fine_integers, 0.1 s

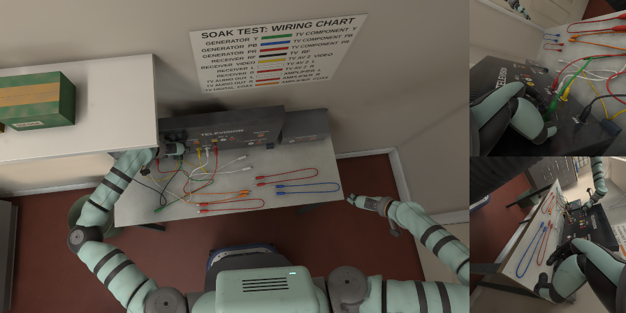R 343 -405 124, 39 -12 -91, 29 96 0, 8, tips 15 24 90, 15 54 92, 5 36 62. L 588 204 145, 40 -2 -92, 6 100 0, 1, tips 19 -30 90, 16 -48 92, 6 -38 52. Base. Camera 225 44 1218, 28 -3 -96, -11 -99 0
34264,-40549,12439,4006,26929,-811,819,1479,2441,9017,1476,5433,9164,536,3608,6215,58815,20372,14453,769,27266,-137,78,1878,-2985,8998,1595,-4845,9172,565,-3801,5232,0,0,0

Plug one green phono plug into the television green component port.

34414,-40526,12372,4002,26942,-833,835,1466,2427,9018,1475,5433,9108,536,3614,6230,59501,20559,14368,784,27249,-139,0,1794,-5005,7644,1987,-2808,7565,564,-3815,5300,16,-2,0
